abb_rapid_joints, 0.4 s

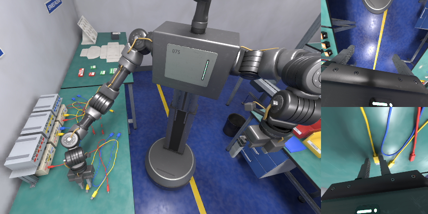R joints 37 22 -16 44 -53 -43 22, 627 -343 21, 28 17 -95, -52 85 0, 27. L joints 133 44 -118 133 -73 24 -157, 402 293 452, 0 0 -100, -48 88 0, 110. Torso joints 928. Camera 735 75 883, -67 -21 -71, -35 93 5
T_ROB_R: MoveAbsJ [36.6,22.2,-16.4,44.3,-53.2,-43.1,22.5], vmax, fine, tool0;
T_ROB_R: g_MoveTo 26.7;
T_ROB_L: MoveAbsJ [133.1,44.4,-117.7,132.7,-72.7,24.4,-156.7], vmax, fine, tool0;
T_ROB_L: g_MoveTo 110.0;
Set_torso [927.6];

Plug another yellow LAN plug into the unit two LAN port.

T_ROB_R: g_MoveTo 0.0;
